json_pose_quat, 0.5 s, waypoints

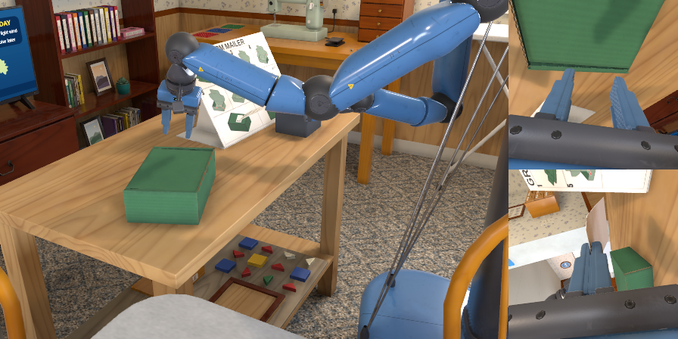R 521 -21 911, 99 5 -16, -16 3 -99, 0. L 724 190 901, 22 -26 -94, 97 16 18, 46. Base. Camera 247 1295 1343, 22 -88 -42, -97 -25 -1
{"right": {"position": [0.521, -0.021, 0.911], "rotation": [0.479, -0.542, 0.533, -0.438], "gripper": 0.000}, "left": {"position": [0.724, 0.190, 0.901], "rotation": [0.171, 0.648, 0.742, -0.025], "gripper": 0.046}, "base": [0.000, 0.000, 0.000]}

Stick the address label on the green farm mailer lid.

{"right": {"position": [0.592, 0.107, 0.912], "rotation": [0.499, -0.567, 0.507, -0.415], "gripper": 0.004}, "left": {"position": [0.778, 0.265, 0.912], "rotation": [0.203, 0.622, 0.755, -0.053], "gripper": 0.036}}
